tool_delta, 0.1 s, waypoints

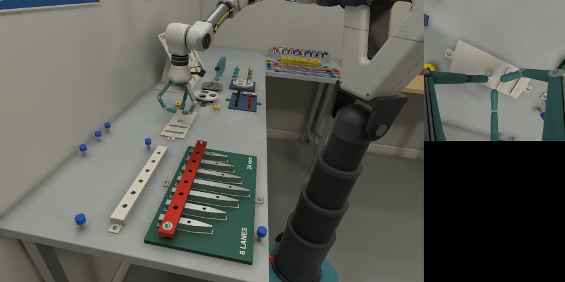R -94 437 850, 0 100 -1, -25 -1 -97, 29, tips 0 -21 168, 18 10 167, -18 11 167. Base. Camera 473, 4 54 84, 100 -7 0

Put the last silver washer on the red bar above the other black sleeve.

R495485517500500498499t500501499i500500500m500500500 B500500500
